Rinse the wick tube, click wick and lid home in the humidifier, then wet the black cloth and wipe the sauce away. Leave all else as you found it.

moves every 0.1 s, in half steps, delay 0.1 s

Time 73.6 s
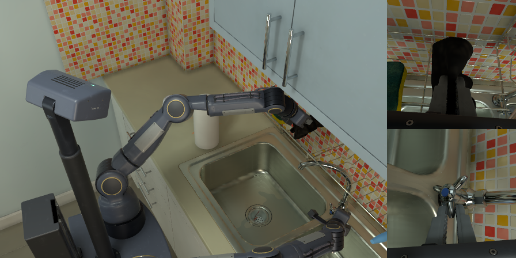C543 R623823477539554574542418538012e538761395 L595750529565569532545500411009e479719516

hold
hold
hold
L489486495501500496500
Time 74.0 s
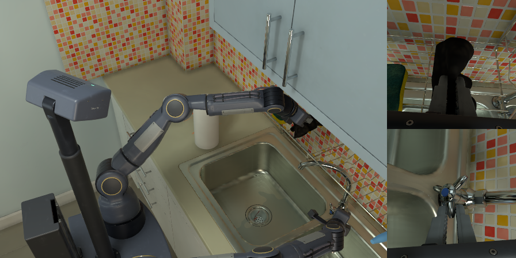C543 R623823477539554574542418538012e538761395 L595749529565568533545500411009e479718516

L476468489504500491500
L455444481508500484500
L439432470511500479500e424436507
L421440460509500479500
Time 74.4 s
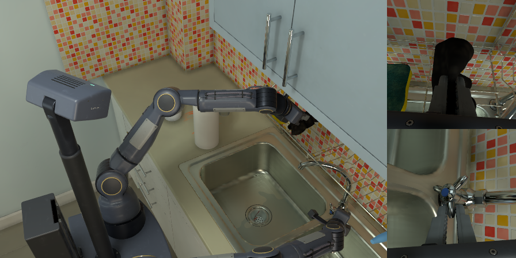C543 R623823477539554574542418538012e538761395 L590741526571561535545500411009e472712517

L408462454507500486500
L399486451
L393502447
L406520451498502503500
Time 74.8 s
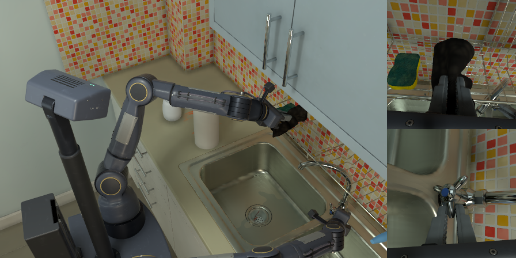C543 R623823477539554574542418538012e538761395 L571734516576552538544500410009e453699516

L418534454497504505500
L441552459497506508500
L461570465498508511500
R497496501495500497500 L484590470497510512500
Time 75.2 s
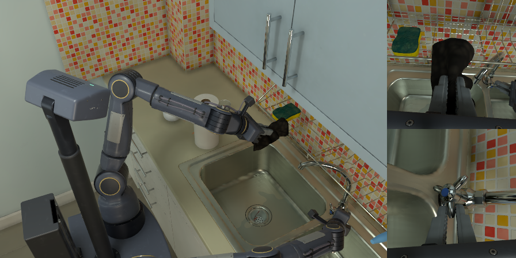C543 R623823477539554574542418538012e538761395 L556743507576556535542500409009e440694516

R497494501488500492500 L499606473497514512500
R498492503472500484500 L513616477496516514500e554524512
R497490505458500477500 L517618478496516514500e564530515
R497488505451500473500 L520616480494516513500
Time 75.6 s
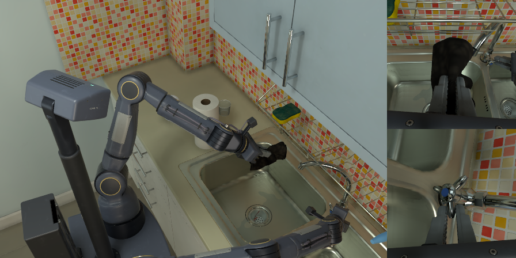C543 R623822477544562566537421550012e537756398 L557765502573563526533501406009e447696516

R496488507450498474500 L522614481495518511500
R495490508450498474500 L530600486496516509500
R495490508454498475500 L543582492496512507500
R496492507470498483500 L558558502
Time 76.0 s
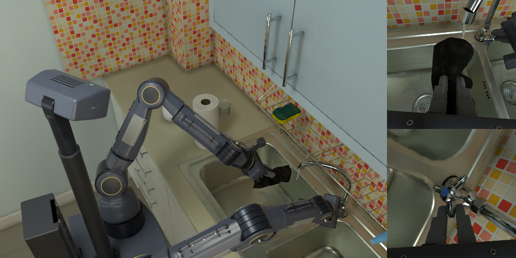C543 R623819478557572540524439576012e530742416 L563788498570570517523500403009e461704518

R497496505486498493500 L566538509499504502500
R498498503497498498500 L560520510
L547510509
L527504506
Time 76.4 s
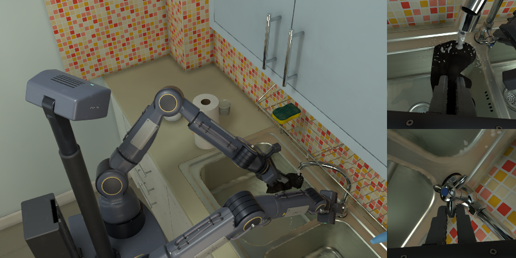C543 R622819478560573533521446582012e525740425 L576796500569571514521500402009e472713518

L512500503
L504498501
L503498499
L503498499
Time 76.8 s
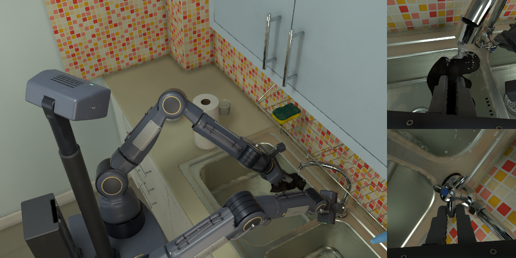C543 R622819478560573533521446582012e525740425 L579796501569571514521500402009e475715518

hold
L500498500
L502498501
hold
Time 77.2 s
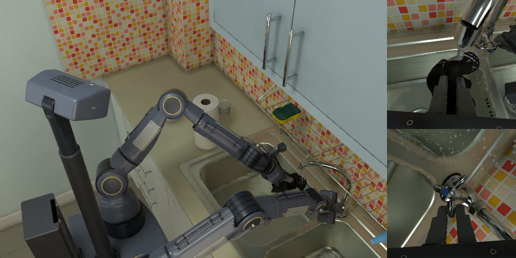C543 R622819478560573533521446582012e526740425 L580796501569571514521500402009e476716518

L502498501
L503498499
hold
L500498500
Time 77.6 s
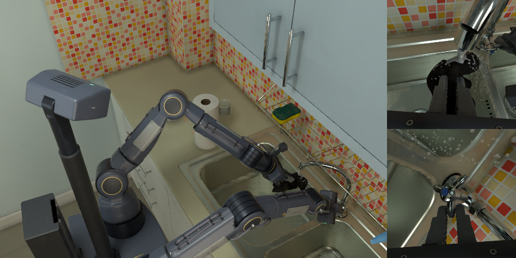C543 R622819478560573533521446582012e526740425 L581796501569571514521500402009e476716518

L502498501
R498498503
L502500501
L502498501
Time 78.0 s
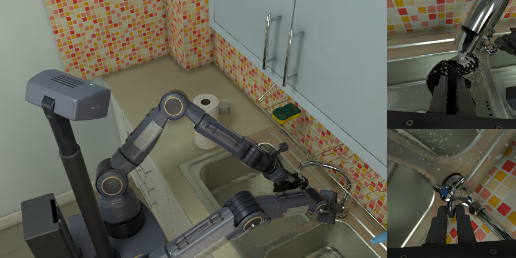C543 R622819478560573533521446582012e525740425 L581796501569571514521500402009e476717518

L503498499
hold
hold
hold
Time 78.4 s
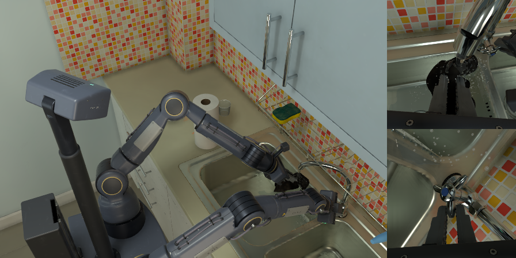C543 R622819478560573533521446582012e525740425 L582796501569571514521500402009e477717518

hold
R497502501511498505500
R497504501522498510500
R498508499536500518500 L498498499500502500500
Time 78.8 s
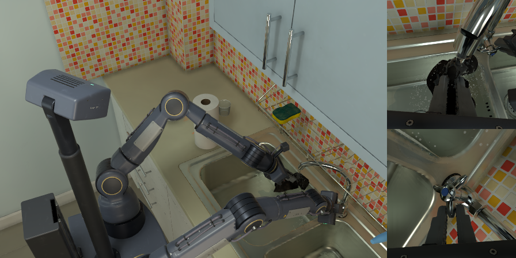C543 R623819478558573536521443579012e526740424 L582796501569571514521500402009e477717518

R498510499543500521500
R498512499549500524500
R498512499550500526500
R497510501549502524500
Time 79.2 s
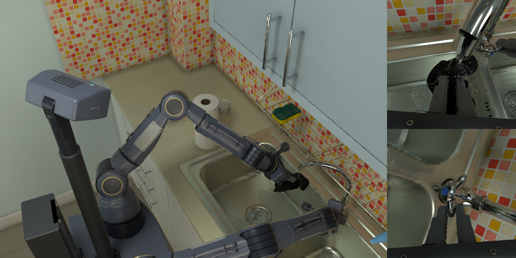C543 R623821477547566559531425559012e534748406 L582796501569571514520500402009e477717518

R496510502544502524500
R496506502532500516500
R498504503521500511500
hold
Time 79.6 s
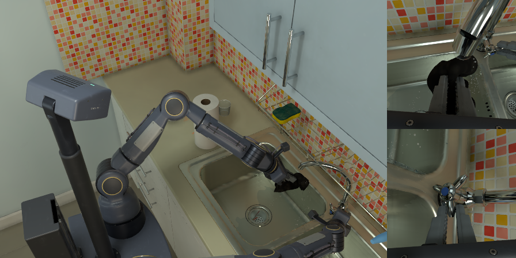C543 R623822477539553576542417536012e538762393 L582796501569571514520500402009e477717518

R498500503505502503514
hold
hold
hold
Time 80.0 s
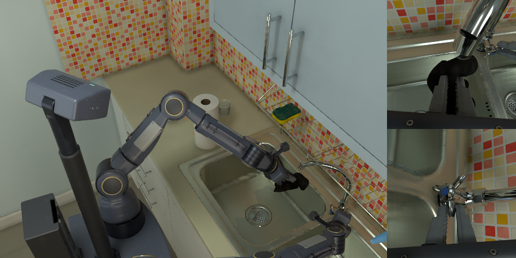C543 R623823477538551577543417534012e538764393 L582796501569571514520500402009e477717518

hold
hold
R495498497 L494498498
R488490485498500499500 L481498497
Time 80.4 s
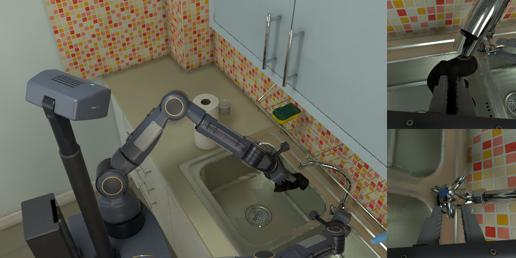C543 R623823477538551577544417533026e538765393 L582796501569571514520500402009e477717518

R481478474497500498540e496462476 L461498491
R466460461494502501540e488432459 L430496483
R445446460494504506540e480410454 L405494481
R423436471492508512540 L395486496502504504500
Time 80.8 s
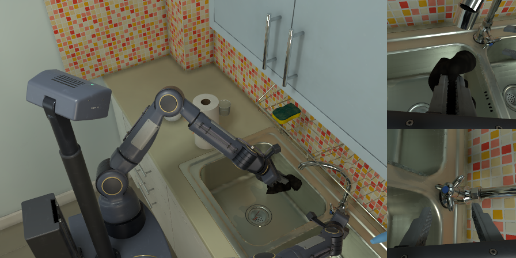C543 R618817472539553575545418535061e537756387 L572796499569571514520500402009e473713518

R406432491492510519540 L396476516503508509500
R400430504493512522527 L409462548505510515500
R399430506492514523500 L419452569505514518500
R397430504492516523500 L424446580504516519500e402482548
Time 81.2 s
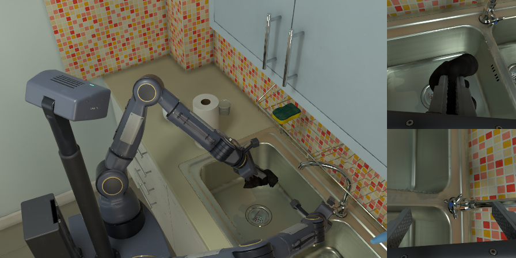C543 R599803469537561570557426535110e528731382 L552790504565575513515504401009e456703521

R394428505493516522500 L424442584506518520500e401488545
R394428505493516522500 L424440584506518520500e407490533
R395428503490516522500 L425440582506518520500
R395428503490516522500 L425440582503520521500
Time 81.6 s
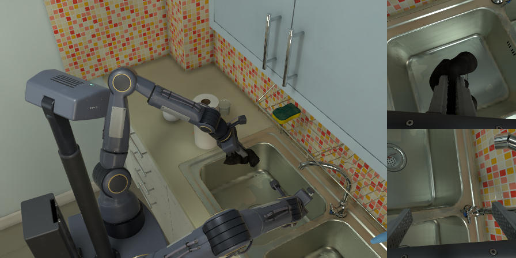C543 R578789470535570562572438530110e511708388 L537779522555583509502509400009e436699529

R397428504491518521500 L426440581503520521500
R395426503492518519500 L425438582504520519500
R396428502492518519500 L426438581502520518500
R394426502490518520500 L425436582502520518500
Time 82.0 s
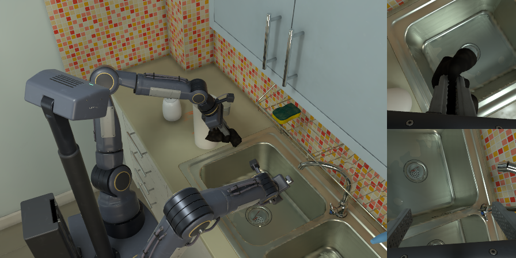C543 R557774471532578554584450523110e489693392 L521767539544590505488511401009e421696528

R398428503490520520500 L426440581501520517500
R398428503491520518500 L425440582500522519500
R401430502490520515500 L424438584500522519500
R419442500491516513500 L424438584500522519500
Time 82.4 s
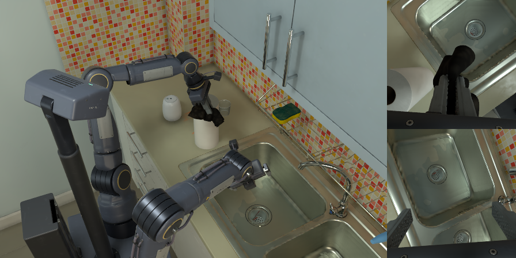C543 R536760471528585545592463513110e473688388 L506754556532595500473509404009e415695525

R444458502493512510500 L425438582501520517500
R471478500 L427442579499520516500
L431446572499520516500
L448458554498514513500
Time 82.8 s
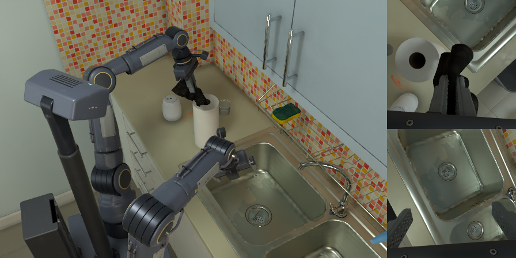C543 R526753472526588539595468508110e468687384 L491742573520598496459505409009e416697528

R497498498 L465472535499510509500
L483486515
hold
R499498497
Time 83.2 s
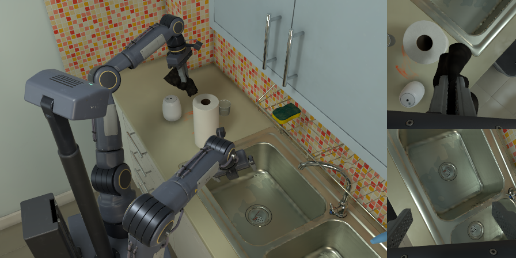C543 R526753472526588539595468508110e468687384 L485738580515599494454502411009e419699533

hold
hold
hold
R499498494 L499496494
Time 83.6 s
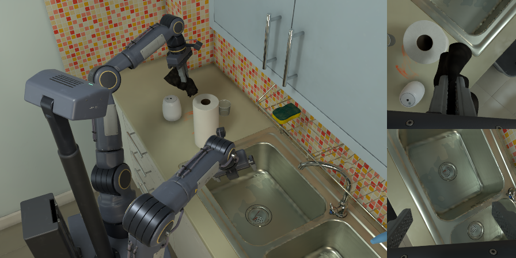C543 R526753472526588539595468508110e468687384 L485738580515599494454502411009e419699533

hold
hold
L501498496
hold
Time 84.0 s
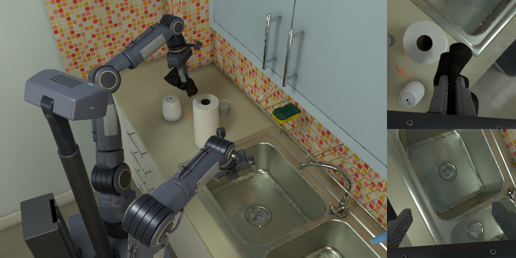C543 R526753471526588539595468508110e468687384 L485737580515599494454502411009e419699533

hold
hold
B500506501
B500516503
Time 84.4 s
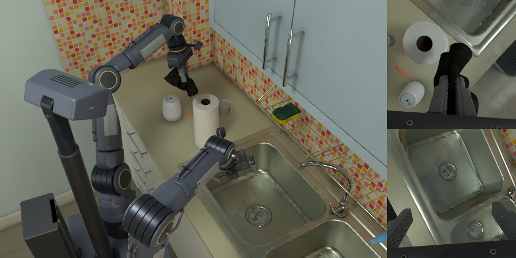C543 R526753471526588539595468508110e468687384 L485737580515599494454502411009e419699533

B499527505
B499537506
B499547508
B499555510
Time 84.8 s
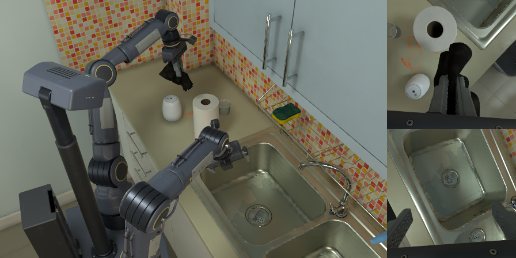C543 R521753484525588540594468510110e465687393 L479737591515599495455502411009e414699542

B498562511
B498565511
B498569512
B498569512
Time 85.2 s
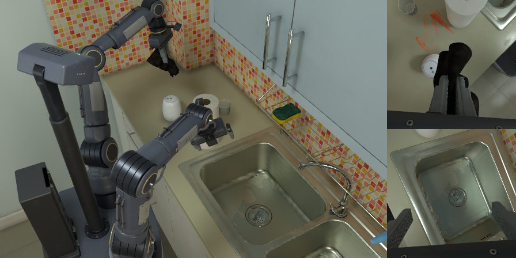C543 R509753512524588541594468513110e457687418 L464737618515599495458502409009e402699565

B498569512
L499496494 B498568512
B498565512
B498558510
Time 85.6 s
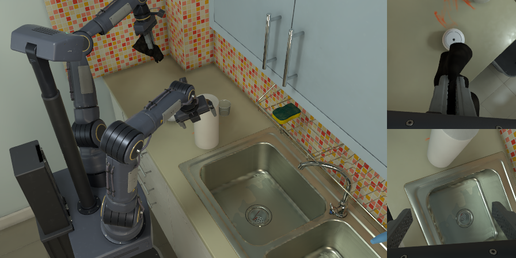C543 R496753541523588541594468516110e446687445 L446737646515599495461502408009e386699591

B499549509
B499542507
B499532506
B499521504
